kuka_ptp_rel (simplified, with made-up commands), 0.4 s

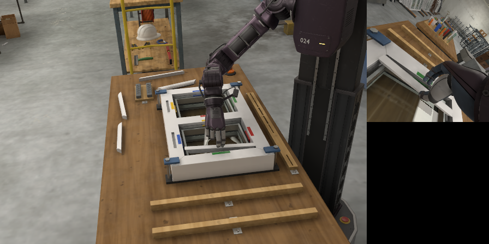R joints 34 34 -36 95 50 -68 -6, 534 -124 938, 0 0 -100, 77 64 0, 23, tips 13 21 105, 20 57 105, 5 57 105, -8 34 55, -18 33 50. Torso joints 766. Base. Camera 1432 483 1675, -65 -55 -52, -62 78 -5

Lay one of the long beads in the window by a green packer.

PTP_REL {A1 -0.31, A2 -0.14, A3 -0.10, A4 -0.42, A5 -0.18, A6 0.54, A7 -0.28}
GRIP(23.6)
